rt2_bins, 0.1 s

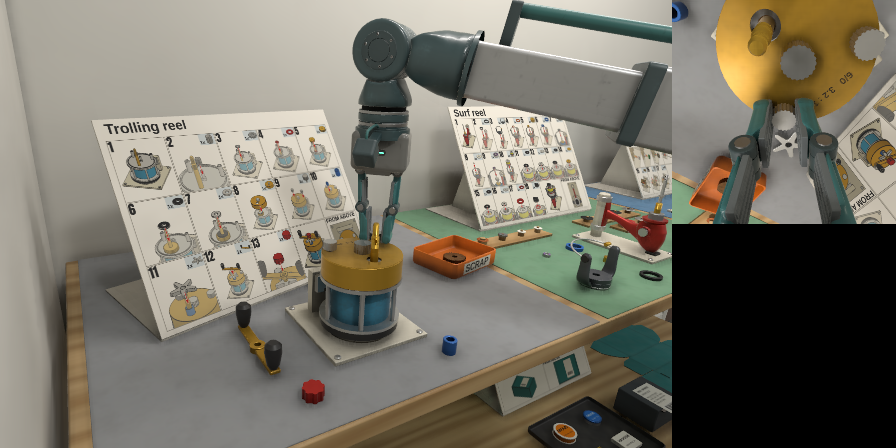R 501 -580 133, 0 0 -100, 72 -70 0, 16. Base. Camera 846 -104 336, -48 -82 -32, -87 50 3

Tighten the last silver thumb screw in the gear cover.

0 128 128 128 128 128 85 229 128 128 128
